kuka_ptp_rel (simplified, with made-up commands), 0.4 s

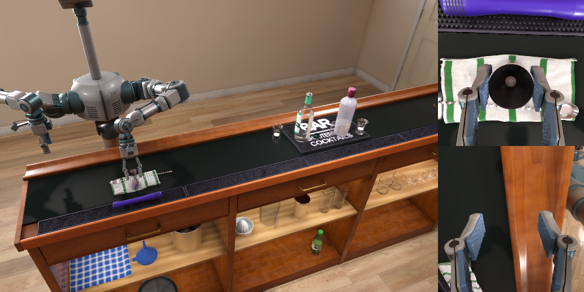R joints -19 124 44 123 -53 88 -33, 340 -278 154, 0 0 -100, -99 11 0, 60. L joints 112 22 -104 96 82 -72 72, 578 40 69, 48 -4 -88, -7 -100 0, 42. Torso joints 421. Base. Camera 1700 -37 1045, -73 31 -61, 39 92 0

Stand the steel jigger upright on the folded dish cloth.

R: PTP_REL {A1 0.09, A2 -0.08, A3 0.00, A4 0.09, A5 0.00, A6 0.04, A7 0.04}
L: PTP_REL {A1 0.01, A2 -0.01, A3 0.00, A4 0.08, A5 -0.14, A6 0.06, A7 0.10}
L: GRIP(57.0)
